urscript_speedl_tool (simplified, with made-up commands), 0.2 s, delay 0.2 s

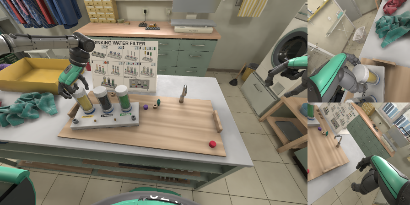R 428 264 309, -1 100 2, -39 -2 92, 44, tips 15 17 124, 24 76 125, 7 76 126, -10 40 66, -21 39 60. L -354 363 406, -1 100 1, 75 0 66, 64, tips 15 -7 125, 24 -86 125, 6 -86 125, -10 -41 65, -22 -41 58. Base. Head 7 45. Camera 1394, 0 74 68, 100 1 0

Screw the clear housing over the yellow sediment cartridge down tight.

right: speedl(in_tool([0.000, 0.000, 0.000, 0.00, 0.00, 0.00]), a=5)
right: rq_move(136)
right: set_thumb([0.000, 0.000, 0.000])
right: set_index([0.000, 0.000, 0.000])
right: set_middle([0.000, 0.000, 0.000])
right: set_ring([0.000, 0.000, 0.000])
right: set_little([0.000, 0.000, 0.000])
left: speedl(in_tool([-0.003, 0.000, 0.003, 0.01, 0.00, -0.03]), a=5)
left: rq_move(91)
left: set_thumb([0.000, -0.013, 0.000])
left: set_index([0.000, 0.015, 0.000])
left: set_middle([0.000, 0.017, 0.000])
left: set_ring([0.000, 0.000, 0.000])
left: set_little([0.000, 0.000, 0.000])
set_base([0.000, 0.000, 0.00])
set_head([0.00, 0.00])
